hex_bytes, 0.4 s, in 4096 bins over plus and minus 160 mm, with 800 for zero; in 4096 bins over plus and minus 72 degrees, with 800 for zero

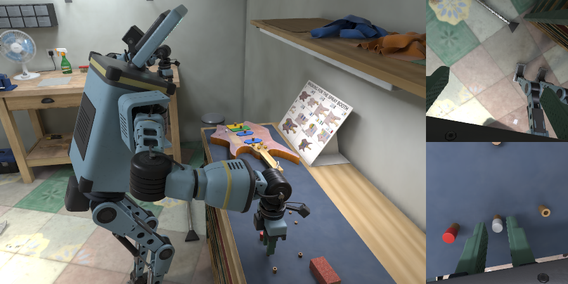R 149 661 624, 0 100 0, 14 0 -99, 24. L -270 521 1661, 1 100 1, 49 0 -87, 110. Base. Camera 711, -1 46 89, 100 2 0

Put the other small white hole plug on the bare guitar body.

8007FB84A80180080DC7F800800800800800800000800800800
